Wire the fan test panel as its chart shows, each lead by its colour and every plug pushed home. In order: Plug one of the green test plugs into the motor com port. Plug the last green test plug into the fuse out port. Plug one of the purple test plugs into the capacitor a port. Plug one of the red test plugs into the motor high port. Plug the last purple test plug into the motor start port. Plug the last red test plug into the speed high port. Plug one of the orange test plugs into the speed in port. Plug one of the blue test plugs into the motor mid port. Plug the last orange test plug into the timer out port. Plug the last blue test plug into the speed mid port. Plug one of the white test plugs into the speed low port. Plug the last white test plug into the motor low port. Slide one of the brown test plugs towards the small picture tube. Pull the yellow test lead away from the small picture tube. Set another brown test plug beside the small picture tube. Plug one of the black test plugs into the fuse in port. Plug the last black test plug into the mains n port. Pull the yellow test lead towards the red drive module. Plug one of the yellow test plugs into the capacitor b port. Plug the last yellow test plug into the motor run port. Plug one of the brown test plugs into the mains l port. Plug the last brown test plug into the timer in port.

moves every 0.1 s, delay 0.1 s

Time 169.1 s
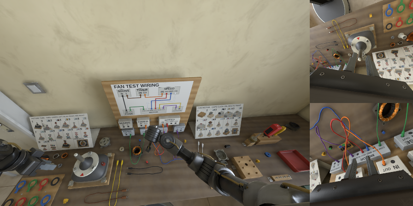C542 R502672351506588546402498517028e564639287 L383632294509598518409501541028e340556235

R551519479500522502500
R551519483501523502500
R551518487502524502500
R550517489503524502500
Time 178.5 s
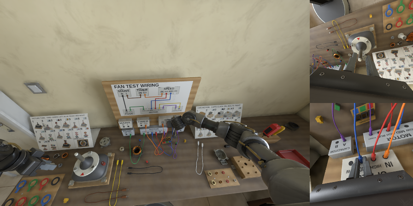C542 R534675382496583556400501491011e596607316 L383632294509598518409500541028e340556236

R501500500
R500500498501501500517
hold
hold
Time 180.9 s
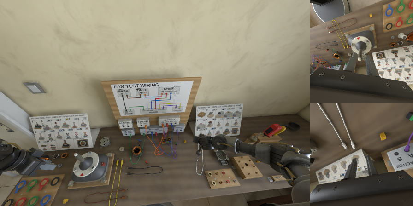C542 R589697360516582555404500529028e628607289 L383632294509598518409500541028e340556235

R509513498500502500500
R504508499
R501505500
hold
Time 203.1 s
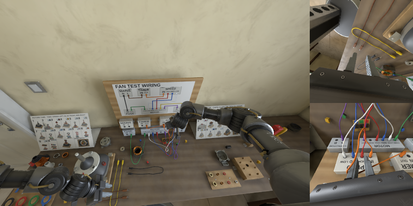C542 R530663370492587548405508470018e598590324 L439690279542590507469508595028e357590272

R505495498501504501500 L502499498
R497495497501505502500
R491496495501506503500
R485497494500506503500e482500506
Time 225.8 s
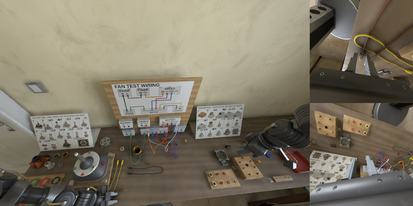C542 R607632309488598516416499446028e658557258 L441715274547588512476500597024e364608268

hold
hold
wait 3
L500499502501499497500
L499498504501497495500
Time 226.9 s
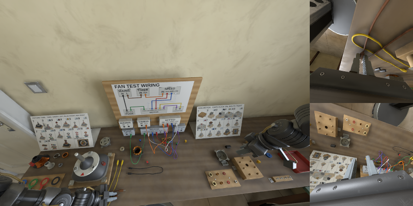C542 R607632309488598516416499446028e658557258 L440714277552584516470500595011e362608265

L491500504
L490500500
L491500495500501500500
L492500492500503500500
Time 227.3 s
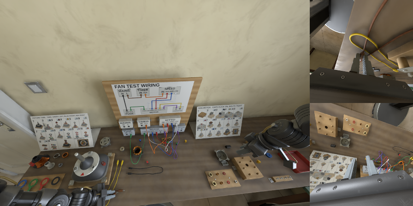C542 R607632309488598516416499446028e658557258 L437714279552583519464500593011e361607263

L494500491500504500500
L495500493500504500500
L497500495500503500500
hold
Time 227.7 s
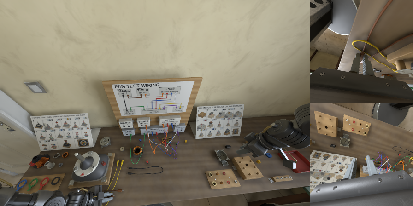C542 R607632309488598516416499446028e658557258 L433714275553583517469500595011e359605262

hold
hold
L499500502
L498500504500498500500
L495500507500497500500
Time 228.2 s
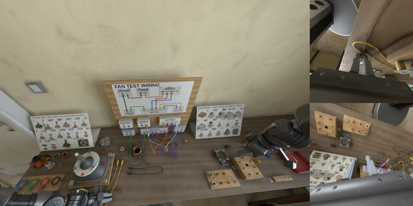C542 R607632309488598516416499446028e658557258 L433714275553583516470500595011e359605262

L493500507501497500500
L491500503501499500500e498496501
L491500497500501500500
L493500494499503501500
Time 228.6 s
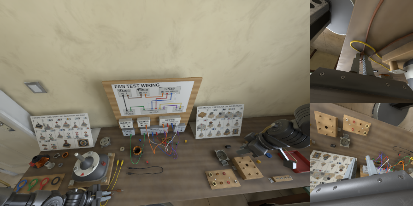C542 R607632309488598516416499446028e658557258 L430714277552583519467499594011e358604261

L496500492499505501500
L498500494
L499500497500502500500
hold
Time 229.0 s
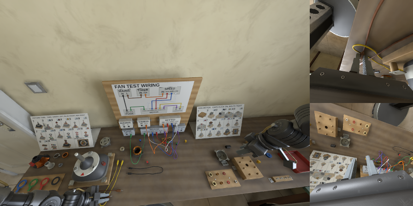C542 R607632309488598516416499446028e658557258 L428714275552584515472500596011e358603262

hold
L500500500500500500510
L500500499500500501508
L499494497500502503500e496496496
L497487493499504506500e492491493
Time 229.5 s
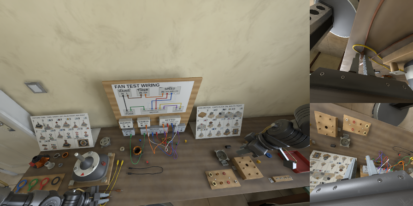C542 R607632309488598516416499446028e658557258 L428714274552584515472500596020e358603262

L494483487498507511500
L493485482497509516500
L493489483497510516500
L494495487497508512500
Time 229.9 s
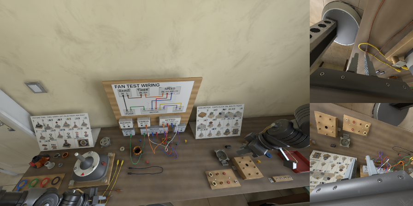C542 R607632310488598516416499446028e658557258 L426708269538592508483499598019e355598261

L496498491498505507500
L498500495499502503500
L499501498499501501500
hold
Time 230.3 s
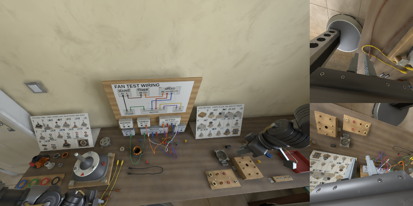C542 R607632309488598516416499446028e658557258 L425707265530595504489500599019e355598263

hold
hold
L500504500500501500497
L499508499
L498514499500502500500
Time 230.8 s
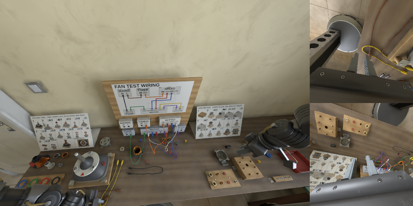C542 R607632309488598516416499446028e658557258 L424708266530595503490500599019e356598264

L497517500500502500500
L498516500500502500500
L499512500
L500507500
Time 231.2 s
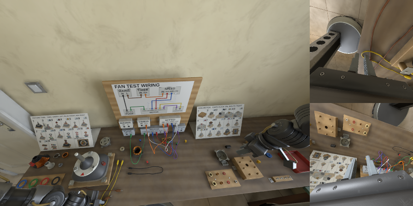C542 R607632309488598516416499446028e658557258 L424714265530595502492500600016e358601264

L499504500
hold
hold
L500500500500500500484
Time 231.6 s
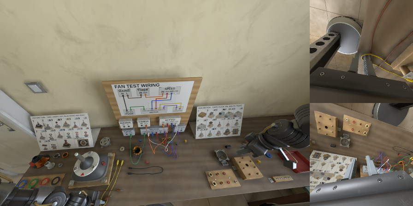C542 R607632309488598516416499446028e658557258 L423716265530595502492500600016e359603264

hold
hold
hold
hold
hold
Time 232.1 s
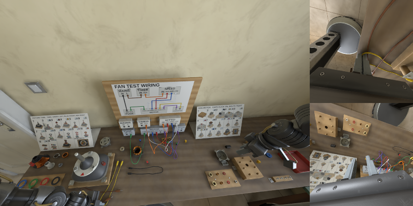C542 R607632309488598516416499446028e658557258 L423716265530595502492500600002e359603264

L501496500500500502500
L501492501500500503500
L504487502500499505500
L508485503500499507500e505498513
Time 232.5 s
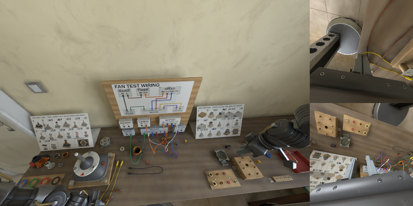C542 R607632309488598516416499446028e658557258 L424714266527596502492500600002e359602265

L513486503500498507500e510502518
L517490504499497506500
L520494503499496504500
L522496503500496502500
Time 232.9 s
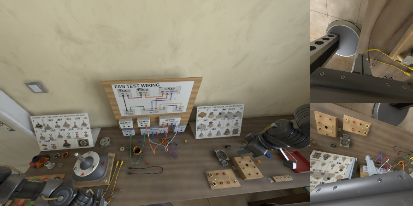C542 R607632309488598516416499446028e658557258 L428709267519598503489499599002e362603271

L522499501500496500500
L522501500500495499500
L522504500500495497500
L522507499501495495500
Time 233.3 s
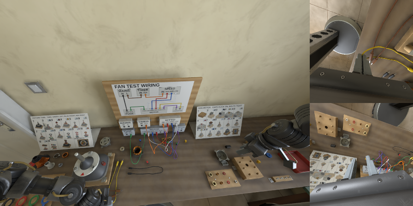C542 R607632309488598516416499446028e658557258 L437709268518598504483499599002e367607275

L518512499502495494500
L514514499502496493500
L508513500502497494500
L503510500501499496500
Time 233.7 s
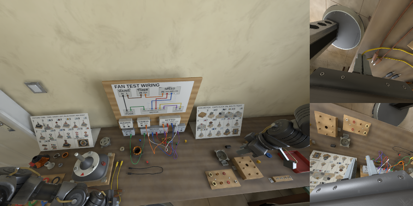C542 R607632309488598516416499446028e658557258 L445714267526596507476499597002e370613272

L501506499
L500503500500500499500
L501501500
hold
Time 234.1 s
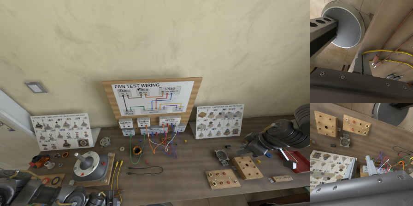C542 R607632309488598516416499446028e658557258 L446716267528596508476500597002e370614270

hold
hold
L500500499499500503500e506501509
L500500499498500508500
L501500500496500513500
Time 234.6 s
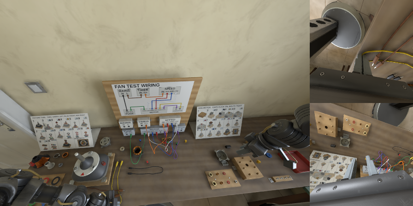C542 R607632309488598516416499446028e658557258 L446716267526596507475500597002e371615271

L502500500495500517500
L503500500495499519500
L503500500495499520500
L505500500494499520500e567520530
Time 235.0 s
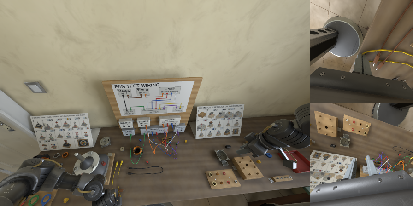C542 R607632309488598516416499446028e658557258 L447716266507600502475500597002e383619281

L506499501494499520500e573516530
L510499502496498518500e570509527
L513498502497497514500e561502523
L514495502499495507500e541496517
